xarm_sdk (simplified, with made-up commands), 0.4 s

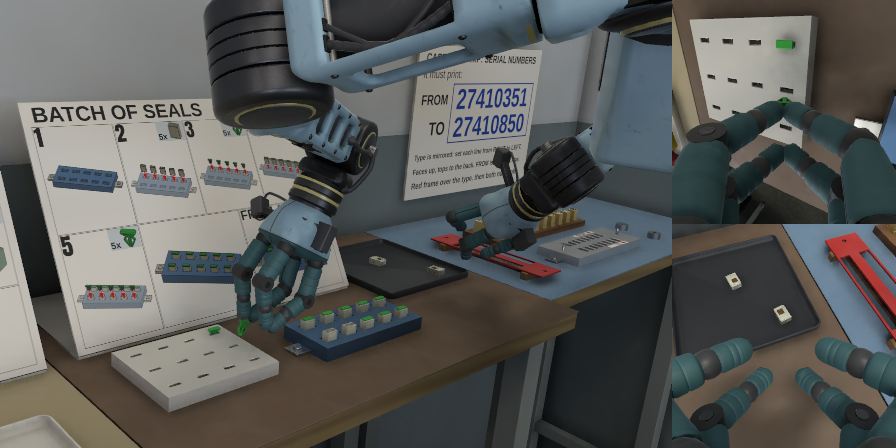R 324 -286 88, 61 -46 -64, -60 -80 0, 37, tips 19 -26 111, 19 27 111, -19 17 131, -19 -17 131. L 443 84 59, 14 46 -88, -25 -84 -48, 0, tips 18 7 131, 19 -8 132, -19 -6 130, -19 6 131. Base. Camera 2 727 394, 46 -84 -27, -86 -50 8
right.set_servo_cartesian([324.2, -285.9, 87.7, -179.7, -49.9, -36.9])
right.set_gripper_position(281)
right.move_thumb(18.6, -26.5, 110.8)
right.move_index(18.6, 26.6, 110.9)
right.move_middle(-18.6, 16.5, 130.8)
right.move_ring(-18.6, -16.7, 131.1)
left.set_servo_cartesian([443.4, 83.7, 58.8, -151.6, -0.2, -16.4])
left.set_gripper_position(0)
left.move_thumb(18.4, 6.8, 130.7)
left.move_index(18.6, -7.7, 131.6)
left.move_middle(-18.6, -5.6, 130.3)
left.move_ring(-18.6, 5.7, 130.6)
base.move(0.0, 0.0, 0.0)

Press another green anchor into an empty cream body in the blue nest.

right.set_servo_cartesian([324.4, -285.7, 87.7, -179.7, -49.9, -36.9])
right.set_gripper_position(277)
right.move_thumb(18.6, -26.2, 110.6)
right.move_index(18.6, 26.1, 110.2)
right.move_middle(-18.6, 16.5, 130.5)
right.move_ring(-18.6, -16.6, 131.2)
left.set_servo_cartesian([385.8, 12.4, 84.1, -172.8, 0.0, -16.4])
left.move_thumb(18.3, -1.4, 126.7)
left.move_index(18.6, 6.2, 125.0)
left.move_middle(-18.6, 6.3, 124.6)
left.move_ring(-18.6, -6.0, 124.8)
